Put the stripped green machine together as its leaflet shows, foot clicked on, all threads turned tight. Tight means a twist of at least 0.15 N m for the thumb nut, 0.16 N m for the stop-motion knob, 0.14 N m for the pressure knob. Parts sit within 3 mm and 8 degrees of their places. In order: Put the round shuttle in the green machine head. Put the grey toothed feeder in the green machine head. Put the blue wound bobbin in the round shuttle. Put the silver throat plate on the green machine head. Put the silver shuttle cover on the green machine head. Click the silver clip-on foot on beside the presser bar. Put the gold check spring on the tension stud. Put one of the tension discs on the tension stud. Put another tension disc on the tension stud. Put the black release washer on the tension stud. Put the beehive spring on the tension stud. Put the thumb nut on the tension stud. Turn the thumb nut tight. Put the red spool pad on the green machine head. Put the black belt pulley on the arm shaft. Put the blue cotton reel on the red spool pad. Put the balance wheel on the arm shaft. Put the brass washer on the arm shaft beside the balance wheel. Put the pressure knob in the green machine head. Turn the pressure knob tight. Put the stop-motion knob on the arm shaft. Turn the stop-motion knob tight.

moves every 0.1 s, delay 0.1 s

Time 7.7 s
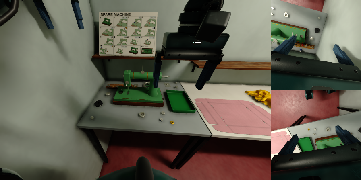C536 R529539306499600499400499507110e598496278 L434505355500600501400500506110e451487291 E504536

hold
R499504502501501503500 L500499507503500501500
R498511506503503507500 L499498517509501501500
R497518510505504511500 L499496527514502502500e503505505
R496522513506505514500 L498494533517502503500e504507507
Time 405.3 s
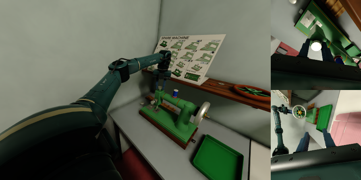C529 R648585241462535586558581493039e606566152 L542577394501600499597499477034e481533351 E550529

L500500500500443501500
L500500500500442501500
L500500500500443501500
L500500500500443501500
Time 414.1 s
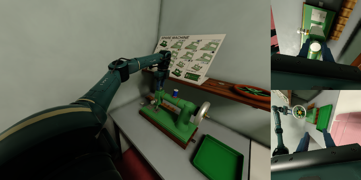C529 R648584241462535586558581493039e606566152 L542577394501600499568500574034e481533351 E550529

L500500500500443501500
L500500500500446501487
L500500500500466500500
L500500501501491500500
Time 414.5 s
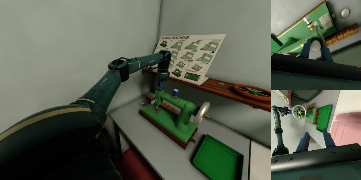C529 R648584241462535586558581493039e606566152 L542577393501600498497502600027e481532351 E550529

L500500502501522500500
L500500502501545499500
L500500502500556499493
L500500502500555499504
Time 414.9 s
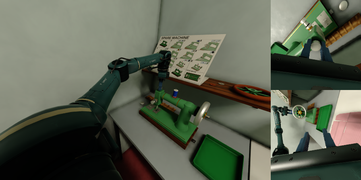C529 R648584241462535586558581493039e606566152 L542577393501600499525501597027e481532351 E550529

L500500501500542499500
L500500501500529499500
L500500501500521499500
L500500501500520499500
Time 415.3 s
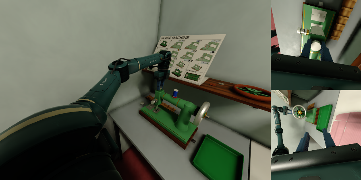C529 R648584241462535586558581493039e606566152 L542577394501600499579500562027e481533351 E550529

L500500501500519499500
L500500501500522499500
L500500501500535499500
L499500501501548499500
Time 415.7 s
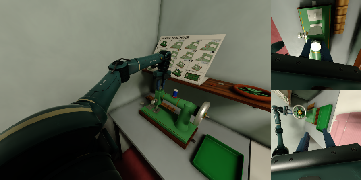C529 R648584241462535586558581493039e606566152 L542577394501600498594500533027e481533351 E550529

L499500501501555499500
L499500500500558499500
L499500500500558499500e498498500
L499500500499555499500
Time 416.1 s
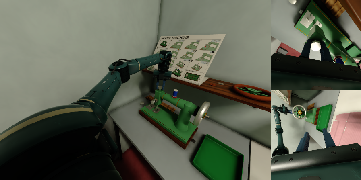C529 R648585241462535586558581493039e606566152 L542577394500600499590499456027e481534351 E550529

L498500501499542499500
L498500501499528499500
L498500501500520499500
L498500501500519499500
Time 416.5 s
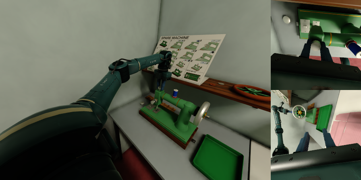C529 R648585241462535586558581493039e606566152 L542577394501600499552499415027e481534351 E550529

L497500501499519499500
L497500501499521500500
L497500501500534500500
L497500501500548499500
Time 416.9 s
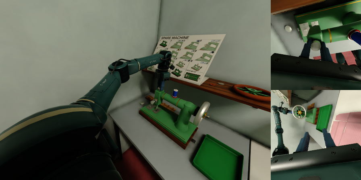C529 R648585241462535586558581493039e606566152 L542577394501600499523499403027e481534351 E550529

L497500502500555499500
L497500502500558500500
L497500502500558500500
L497500503500555500500
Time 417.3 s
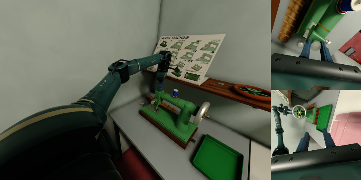C529 R648585241462535586558581493039e606566152 L542577393501600499446500416027e481535352 E550529

L498500503500541500500
L498500503500527500500
L498500503500520500500
L498500503500518499500
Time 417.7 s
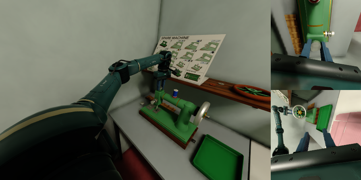C529 R648584241462535586558581493039e606566152 L542577393501600499410500457027e481535352 E550529

L498500504501518499500
L498500504501521500500
L498500504501534499500
L499500504501548499500
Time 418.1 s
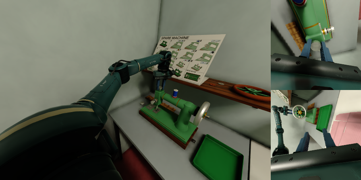C529 R648585241462535586558581493039e606566152 L542577393501600498401500487027e481535352 E550529

L499500504501556499500e500497500
L499500504500554499500
L499500503500534499500
L500500503501513499500
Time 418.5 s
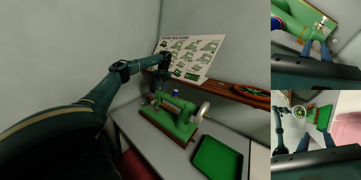C529 R648585241462535586558581493039e606566152 L542577393500600498418501558027e481535352 E550529

hold
hold
L500500501500500500500
hold
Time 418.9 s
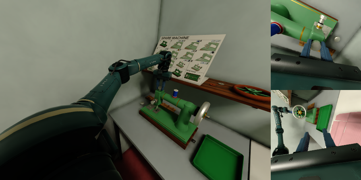C529 R648585241462535586558581493039e606566152 L542577393500600499421501562027e481535352 E550529

hold
hold
L500500500500500500500
hold
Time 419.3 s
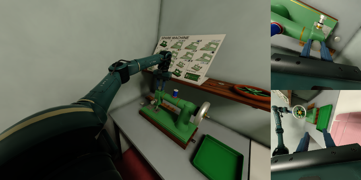C529 R648585241462535586558581493039e606566152 L542577393500600499422501562027e481535352 E550529

hold
hold
L500500500500495500510
L500500502500475499507
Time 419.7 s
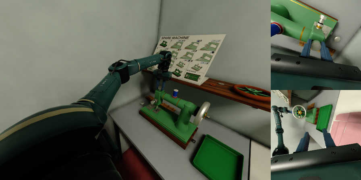C529 R648585241462535586558581493039e606566152 L542577393500600499421501562027e481535351 E550529

L500500503500455500500
L500500502500445501500
L500500500500443501500
L500500500501443501500
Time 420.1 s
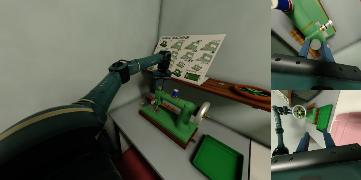C529 R648585241462535586558581493039e606566152 L542577394501600499400501503034e481535351 E550529

L500500500500442501500
L500500500500442501500
L500500500500442500500
L500500500500442501500
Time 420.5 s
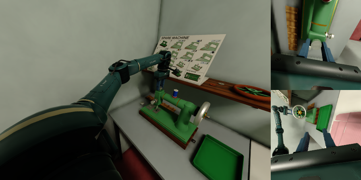C529 R648585241462535586558581493039e606566152 L542577394501600499424500435034e481535351 E550529

L500500500500442501500
L500500500500442501500
L500500500500443501500e499496499
L500500500500443501500
